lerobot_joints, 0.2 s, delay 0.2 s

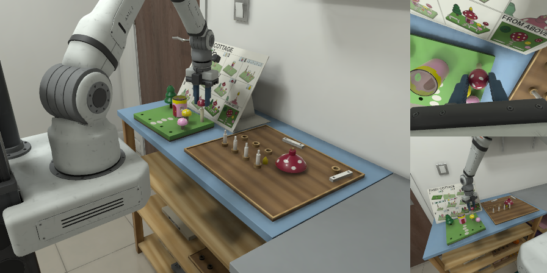R joints -28 42 97 0 41 5, 564 264 903, 0 0 -100, 38 -92 0, 35. Torso joints 537. Base. Camera -125 -709 1342, 53 73 -44, 81 -58 1
{"j1.pos": -27.6, "j2.pos": 41.9, "j3.pos": 96.8, "j4.pos": 0.0, "j5.pos": 41.0, "j6.pos": 5.1, "grip.pos": 32, "t1.pos": 537.1, "forward.pos": 0.0, "left.pos": 0.0, "turn_left.pos": 0.0}

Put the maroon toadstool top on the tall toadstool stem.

{"j1.pos": -27.7, "j2.pos": 41.6, "j3.pos": 98.7, "j4.pos": -0.4, "j5.pos": 37.4, "j6.pos": 5.3, "grip.pos": 0, "t1.pos": 537.1, "forward.pos": 0.2, "left.pos": 0.0, "turn_left.pos": 0.0}
